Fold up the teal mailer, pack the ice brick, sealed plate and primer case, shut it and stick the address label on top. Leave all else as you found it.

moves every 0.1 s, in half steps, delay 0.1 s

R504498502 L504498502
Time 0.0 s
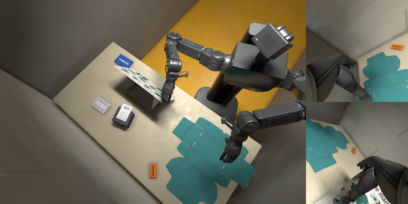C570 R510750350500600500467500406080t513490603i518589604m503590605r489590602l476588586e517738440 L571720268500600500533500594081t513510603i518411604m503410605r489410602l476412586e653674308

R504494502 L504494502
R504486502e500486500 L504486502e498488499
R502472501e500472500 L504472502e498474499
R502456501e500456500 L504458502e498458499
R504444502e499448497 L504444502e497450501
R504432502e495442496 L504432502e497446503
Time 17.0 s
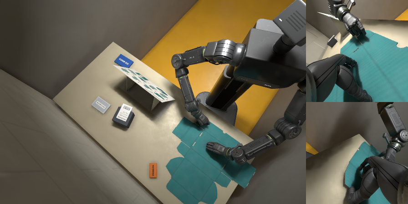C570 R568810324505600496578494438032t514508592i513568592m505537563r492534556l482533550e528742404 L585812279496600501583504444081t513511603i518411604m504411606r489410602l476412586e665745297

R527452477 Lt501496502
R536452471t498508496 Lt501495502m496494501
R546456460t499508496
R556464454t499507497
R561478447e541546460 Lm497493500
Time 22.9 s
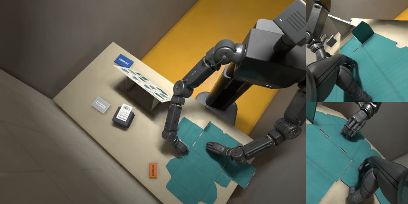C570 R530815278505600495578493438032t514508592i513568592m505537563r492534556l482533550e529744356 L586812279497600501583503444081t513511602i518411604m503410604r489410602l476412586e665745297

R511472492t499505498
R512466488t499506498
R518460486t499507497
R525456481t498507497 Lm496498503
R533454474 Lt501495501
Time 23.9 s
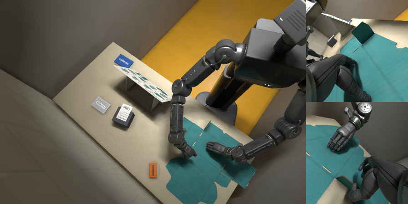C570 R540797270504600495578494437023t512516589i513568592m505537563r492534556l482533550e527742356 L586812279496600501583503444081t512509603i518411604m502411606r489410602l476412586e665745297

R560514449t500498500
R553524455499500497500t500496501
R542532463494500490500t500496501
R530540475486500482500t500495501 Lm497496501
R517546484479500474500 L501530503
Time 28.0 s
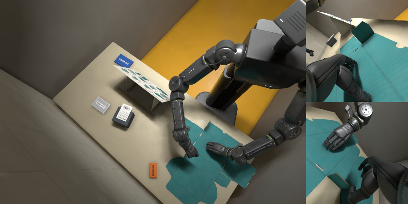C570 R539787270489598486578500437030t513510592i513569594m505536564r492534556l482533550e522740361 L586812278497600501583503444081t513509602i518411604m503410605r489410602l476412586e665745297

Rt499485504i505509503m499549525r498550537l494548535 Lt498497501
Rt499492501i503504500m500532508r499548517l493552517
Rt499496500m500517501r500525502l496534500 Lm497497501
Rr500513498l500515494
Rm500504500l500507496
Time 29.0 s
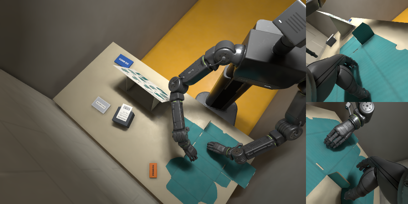C570 R538789269489598486578500437071t513499605i517583606m503582606r489583602l477578591e523741361 L586811279499600500583501444073t512502604i518417606m503414605r490416602l476416588e668745296

R505530507t500514500i500489500m500488500r500489500l500489500 L486394589499504497500t500493500i500504500m500508500r500506500l501507502
R503532504t500507500i500489500m500488500r500488500l500495500 L476412604500506496500t500490500i500503500m500503500r500504500l501507502
R502532501t500504500i500489500m500495500r500490500l500496500 L466438617t500501500i500502500m500502500r500502500
R500534500t500503500i500495500m500494500r500495500l500498500 L460464620502506496500t500498500i500508500m500506500r500507500l500507500e468508511
R502532501i500496500m500496500r500497500 L461504619501506498500t500494500i500511500m500512500r500511500l500511500e462506510
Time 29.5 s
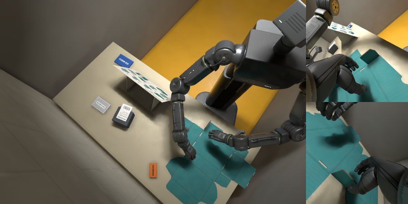C570 R538796269489598486578500437036t513515605i517564606m503564606r489564602l477564592e525742361 L582788296501600499582498443050t513491605i518429605m503427605r490429602l477427592e672744295

R501532503t500504499i500497499m500498499 L465538605501506498500t500490500i500506500m500511500r500505500e461510517
R502532501t501515497i500490498m500495499 L477562575t500491500i500505500m500505500r500505500l500504500
R504530502t500501500i501500500m500499500 L488570543t500496500m500503500l500502500
R504520502i500502501 L496572518t500497499i500504499
Ri500505501 L502570505t501489497i500507498m500505499
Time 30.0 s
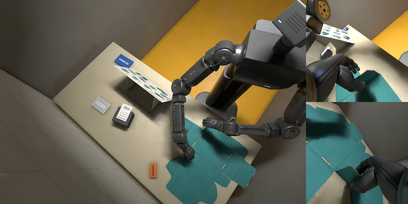C570 R538803269489598486578500437019t513526603i517555604m503559605r489561602l477562592e527744360 L575795316503600499580497440031t513483605i518439606m503438605r490438602l477437592e665747299

L504548502t500499500i501500500m500501500
R502500501 L504524502i500498500
Li500496501
hold
hold
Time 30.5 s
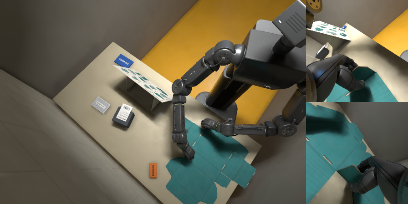C570 R538805269489598486578500437028t513519604i517560605m503560605r489561602l477562592e528744360 L575804317503600499580497440027t513480605i518440605m503441605r490439602l477438592e664749302

hold
hold
R504496502
R505494503
hold
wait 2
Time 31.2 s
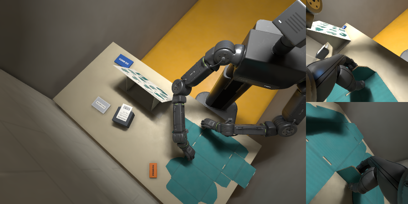C570 R538804269489598486578500437028t513519605i517560605m503560605r489561602l477562592e528744360 L575804316503600499580497440028t512481605i518440605m503441605r490439602l477438592e664749302

Rt500501500i500499500m500499500r500499500l500499500 Lt500498500m500501500r500501500
Rt500505500i500495500m500495500r500494500l500495500 Lt500494500i500505500m500505500r500505500l500504500
Lr500505500
Rt500505500i500494500m500495500r500494500l500495500 Lt500494500i500505500m500505500r500505500l500505500
Rt500504500i500494500m500495500r500494500l500495500 Lt500495500i500505500m500505500r500505500l500505500
Rt500504500i500494500m500495500r500494500l500495500 Lt500495500i500505500m500505500r500505500l500505500
Rt500504500i500494500m500495500r500494500l501495500 Lt500495500i500505500m500505500r500505500l500505500
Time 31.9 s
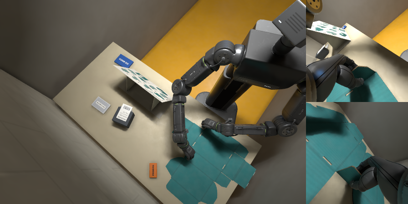C570 R538804269489598486578500437014t513525605i517552606m503553605r489553603l476555592e528744360 L575804316503600499580497440014t513473605i518446605m503448605r490446602l477444592e664749302

Rt500504500i500494500m500494500r500494500l501495500 Lt500495500i500505500m500505500r500505500l500505500
Rt500505500i500494500m500494500r500494500l500495500 Lt500495500i500505500m500505500r500505500l500505500
Rt500505500i500494500m500494500r500494500l500495500 Lt500495500i500506500m500505500r500505500l500505500
Rt500505500m500495500l500495500 Lt500495500i500506500m500506500r500506500l500506500
R512498497500494500500t500502499m500499499r500496499l500494500 L500498504500494500500t500497499i500503500m500501499r500507500l500507500
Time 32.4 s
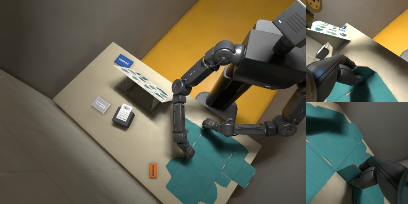C570 R538804269489598486578500437001t513531605i518544606m503544606r489544603l477548592e528744360 L575804316503600499580497440001t513467605i518454606m503454606r490453603l477452592e664749302

R525498490500482500500t500509497i500495498m500499499l500493500 L496500509500482500500t501490496i500503498m501502498r500502499
R540498482500474500500t501516494i499492497m500497498 L494500513500474500500t502482492i499505496m501503497r500503498
R546498478500468500500t502520492i499491496m500496498r501497499 L492500512499468502500t503478491i499506497m501504498r501504498
R551498478500468500500t502518492 L492498512499468502500t502480491i499506497r501503499
R552498479500468500500t503519492i500490496m501495497r501496498 L493498510500466500500t502481492i500507497m500505498l502501499
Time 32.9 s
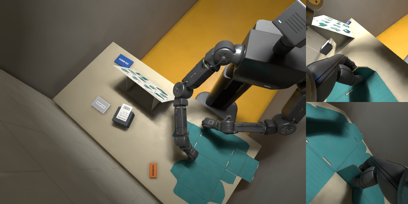C570 R544804266491598485586500450000t512532604i517543605m503543605r489543603l476540592e530744355 L574804318503600500588497452000t513466605i517455605m504455605r489455603l476457592e665751304

R556496480500468500500m501495498 L494498508500466500500r501504498
R558496481500468500500i499490496 L496498505500466500500l502502499
R547498485500474500500 L498498504500474500500l502501499
R529498492 L499500502
L501500503
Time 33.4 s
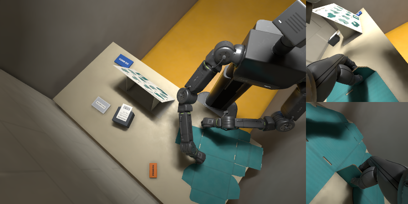C570 R555804262495598483595500470000t513532604i518542606m504543605r489543603l477540592e535743346 L573804319503600501596497473000t513466605i518456605m504455605r490455603l476457592e667754309

hold
L502498501499498502500
hold
hold
hold
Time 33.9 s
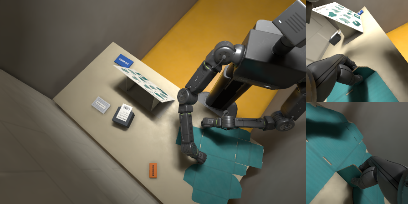C570 R556804262495598483596500471000t513532604i518542605m504543605r489543603l477540592e535743345 L572804319503600500597497475000t513466605i518456605m504455605r490455603l476457592e667754310

R502498501e492490494
Re476476491
R502498501e465464485 Li499506498l502500500
Re460456483 L501500503
Re461454479
Re467452477
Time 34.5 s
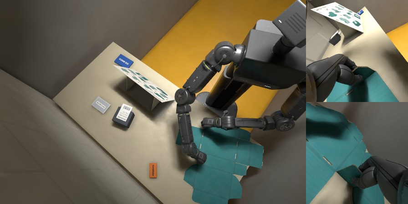C570 R556804262495598483596500471000t513532604i518542605m504543605r489543603l477540592e530738343 L572804319503600500597497475000t513466605i518455605m504455605r490455603l477456592e667754310

R501498503500500500500e472452475
Re477452473
hold
hold
hold
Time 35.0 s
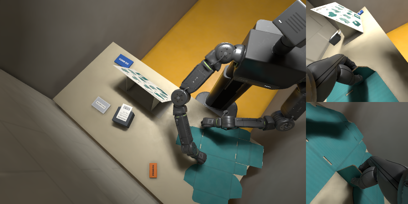C570 R556804262495598483596500471000t513532604i518542605m504543605r489543603l477540592e524728339 L572804319503600500597497474000t513466605i518455605m504455605r490455603l477456592e667754310

hold
hold
B500497503
B499489512
B498478524
B497466536
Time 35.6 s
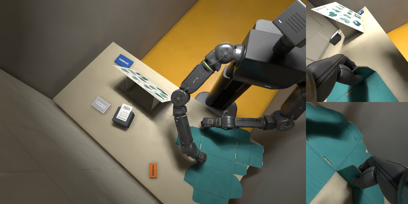C570 R556804261495598483596500473000t513532604i518542605m504543605r489543603l477540592e523728338 L572804319502600500597498476000t513466605i518455605m504455605r490455603l477456592e666754311

B497456545
B497448554
B498443560
B498439564
Ri499491496m500495497r501496498 B498438565
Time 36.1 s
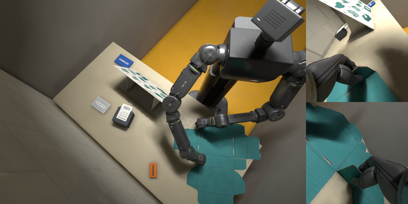C570 R555804259498598482599500489000t513532604i518542605m504543605r489543603l477540592e510728328 L561804318503600501600498492000t513466605i518455605m504455605r490455603l477456592e656754326

B497439564
B498443560
Li500505498r500505497l501501499 B498449555
B498456547
B497466536
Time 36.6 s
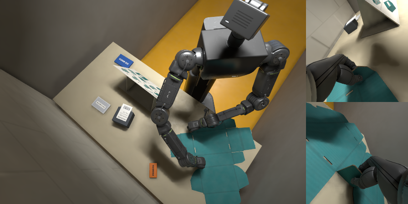C570 R554804254502598483599500512000t513532604i517542605m503543605r489543602l477540592e495728312 L547804313503600501599497514000t513466605i518455605m504455605r490455603l477456592e638754342

B498477524
B499488512
hold
L504498502i499505498m500506497r501504498l501500500
hold
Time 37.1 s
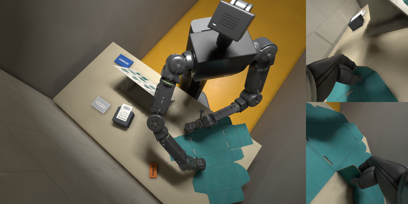C570 R554804253503598483598500519000t513532604i517542605m503543605r489543602l477540592e491728306 L542804311502600502597497522000t513466605i518455605m504455605r489455602l477456591e631754347

hold
hold
hold
hold
hold
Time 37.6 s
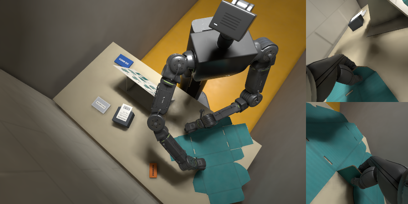C570 R554804253504598483598500519000t513532604i517542605m503543605r489542602l477540592e490728306 L542804311502600502597497522000t513466605i518455605m503455605r489455602l477456591e631754347

Rt501510497i500495499m500497499r500498499 Lt501490496i500503499m500503498r501502499
Rt500501500i500499500m500499500r500499500 Lt500499500i500501500m500501500r500501500l501500500
Rt500499500i500501500m500501500r500501500l500501500 Lt500501500i500499500m500499500r500499500l500499500
Rt500499500i500502500m500502500r500502500l500502500 Lt500501500i500498500m500498500r500498500l500498500
Rt500499499i500505500m500503499r500503500l500503500 Lt500501500i500497500m500497500r500497500l500497500
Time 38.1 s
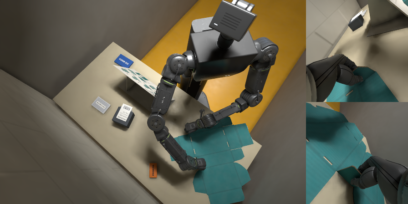C570 R554804253503598483598500519001t513530605i518543606m503543605r489543603l477540592e490728306 L542804311502600502597497522001t513468605i518455605m503454605r489454602l477455592e631754347

Rt500499499i500505500m500503500r500504500l500503500 Lt500502500i500497500m500497500r500497500l500496500
Rt500493499i500512499m500509500r501507499l500512500 Lt500508499i500492500m500493500r500492500l500490500
Rt500486500i500518499m500514501r501512500l499517500 Lt500513499i500487500m500488500r500491500l499487500
Rt500490500i500511498l500514500 Li500490500r500491500l499488500
Rt500496500i500509500r500510500 Lt500507500i500494500r500493500l500493500
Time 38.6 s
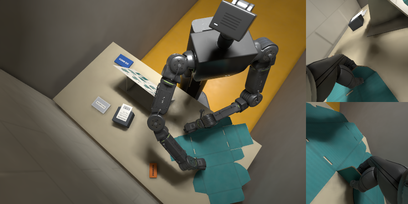C570 R554804253503598483598500519010t513525604i517548606m503550605r490549602l476548592e490728306 L542804311502600502597497522011t513472605i518449605m503449605r489448602l477448592e631754347

Rl501505500 Lm501498500
hold
Ll501499500
hold
R502478503 L501480502
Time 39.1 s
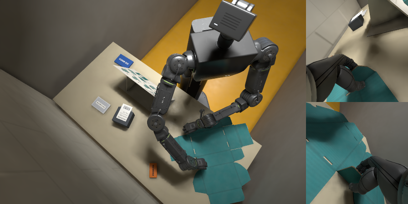C570 R554804253503598483598500519028t513519604i517560605m503559605r490561602l477561592e490728306 L542804311502600502597497522029t512482604i518440605m504440605r489440602l477438592e631754347

R501438502 L501438502
R489406508t500498500i500502500m501503500r500502500l500503500 L515406496t500505500i500494500m500495500r500495500l500495500
R462398519504498499500 L538398484m500494500r500494500l500494500
R433420535509498498500t500496500i500504500m500505500r500504500l500505500 L567420473498496501500m500495500r500496500l500496500
R406454545513498498500t500495500i500504500m500504500r500504500l500504500e419466535 L595450459498494501500t500508500i500493500m500493500r500493500l500493500
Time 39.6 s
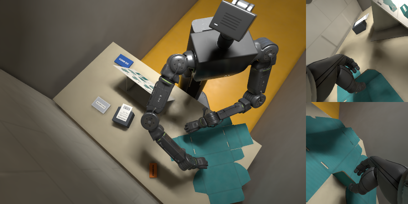C570 R551790254504599483598500519032t512517604i517561605m504562606r490562602l477564592e483722306 L546790310502600501597498523037t512485604i518435605m504436605r489435602l477433592e634752345

R392486553513498498500i500504500m500504500r500504500l500504500e422476546 L611478452498494501500t500504500i500497500m500496500r500497500l500496500
R386508558515498496500t500496500i500504500m500503500r500504500l500503500e428482551 L621492448498494501500t500508500i500492500m500492500r500492500l500495500
R387524562516498498500 L616506448498494501500t500502500i500498500m500498500r500497500
R389534562516500498500 L604526455500492503500t500507500i500493500m500493500r500493500l500496500
R395546560516498498500 L581550465t500511500i500490500m500490500r500490500l500493498
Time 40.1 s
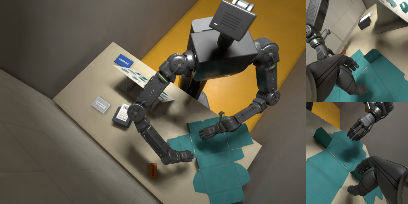C570 R529789266506600493598496520042t512512604i517567606m503567606r490568602l477569592e466717316 L568786299500600500596500527052t512493604i518428605m504428605r489428602l477427592e651747345

R403556557513498498500 L550572480t500516499i500485500m500484500r500485500l500489495
R423566547512498499500 L526584491t500514499i500488499m500486500l500488494
R453578530 L509590498i500493499r500492500
R479572516 L503578500l499494497
R495548506 L502550503
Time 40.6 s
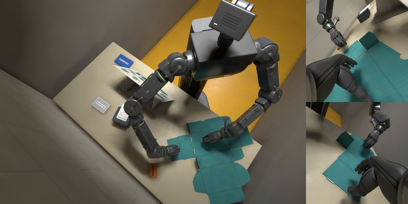C570 R512802276507600501598493521043t512512604i517567606m503567606r490568602l477569592e461719324 L577802295500600500596500529081t512510603i518413605m504411605r489411602l477414587e654747349

hold
hold
hold
hold
hold
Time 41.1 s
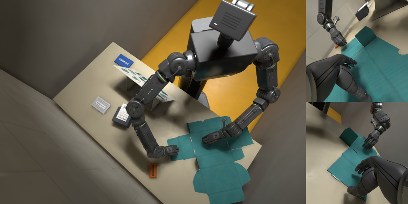C570 R511807276507600501598493521043t512512604i517567606m503567606r490568602l477569592e463723324 L577807295500600500596500529081t512510603i518411604m504410605r489410603l476412586e653748349

Rt500498500i500503500m500498499r500499500
Rt500491501i498510501m500485491r500491498l501497500
Rt500484501i496517500m501473476r501472483l504478494
Rt501481499i496518498m501475467r502468466l505466480
Rt500486498m502485467r502477458l505469462
Rr501491473l502485464
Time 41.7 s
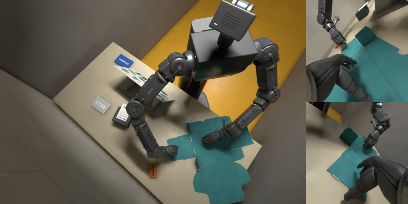C570 R511807276507600501598493521056t513494605i514586605m504540577r491537578l481541580e463723323 L577807295500600500596500529081t512511603i518411604m504410605r489410603l476412586e653748349

Rt500497499l501497479
Rm500499497r500500498l500500495
R501500502t500506501i499498501r500501497l500500498 L501500502
R502514503t500510499i499493501r500501497 L501514502
R502530503t500513495i499489496 L501530502
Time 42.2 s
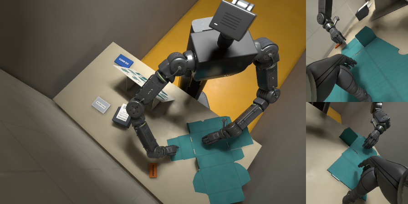C570 R511807276507600501598493521056t513493604i513587604m505536563r492534557l482532551e463723323 L577807295500600500596500529081t512511603i518411604m504410605r489410603l476412586e653748349

R502530503t500513488i500488491 L501530502
Rt500511488i500488487
Rt500507495i500493495
Rt500511498i501488498m500500498r500500498l500501498 L502500503
Rt500501498i500499497m500501500r500500499l500501500
